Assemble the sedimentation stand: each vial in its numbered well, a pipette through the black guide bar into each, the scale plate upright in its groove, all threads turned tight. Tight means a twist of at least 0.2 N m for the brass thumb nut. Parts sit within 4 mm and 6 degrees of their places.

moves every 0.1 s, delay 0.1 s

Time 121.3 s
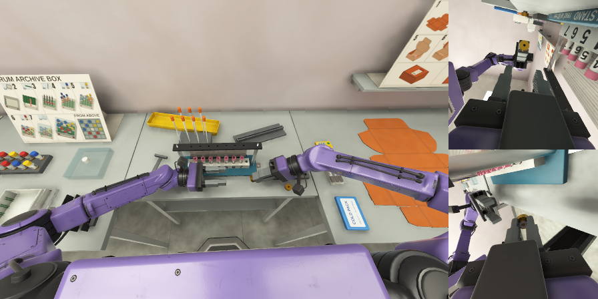C556 R523642317416555497555584499015e627578268 L499638317600500503497500600040e380612267 E497556

R481493501501500526500
R480493501501500526500
R480492500501500527500
R478492500501500527500
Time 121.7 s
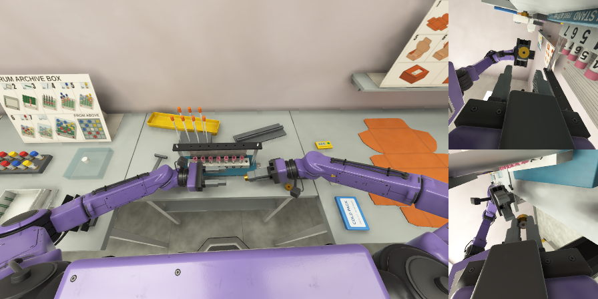C556 R517640317405530497530595499015e626584270 L499638317600500503497500600040e380612267 E497556

R477492500501500527500
R475492500501501525500
R478494500501501518500
R482496500500501511500
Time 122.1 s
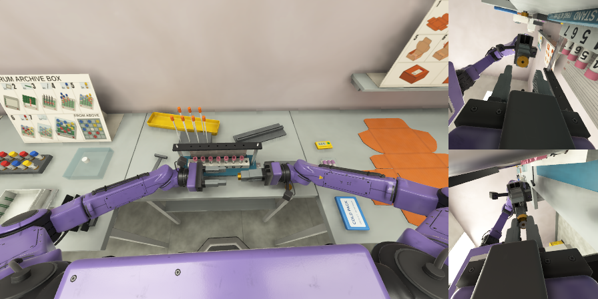C556 R510638317400504497504600500015e622592275 L499638317600500503497500600040e380611267 E497556

R488498500
hold
hold
hold
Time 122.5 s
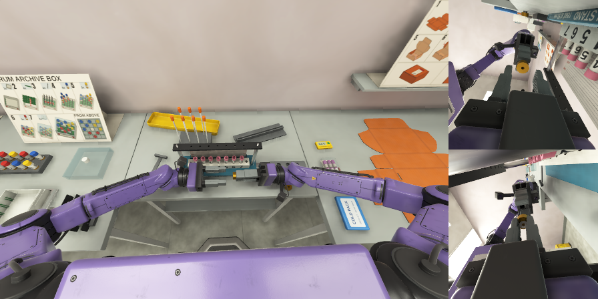C556 R507637317400500497500600500015e621594277 L499638317600500503497500600040e380612267 E497556

hold
L506499499504500500500
L512499499507500500500
L518499499508500501500
L520499500507500501500
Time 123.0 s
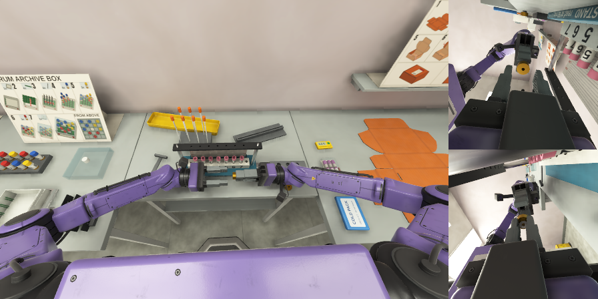C556 R507637317400500497500600500015e621594277 L501637317600500503497495600040e382613268 E497556

L518499500
L515499500503500500500
L510500500
hold
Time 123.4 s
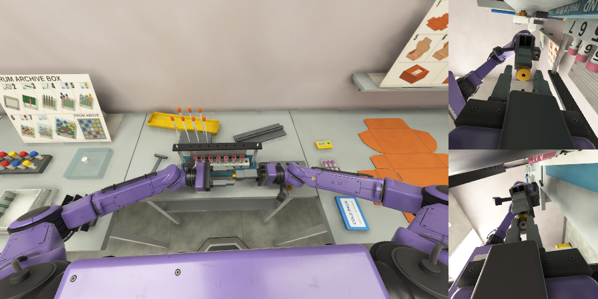C556 R507637317400500497500600500015e621594277 L506637317600500503497491600040e384614270 E497556

L502500500
L500500500500500500477
hold
hold
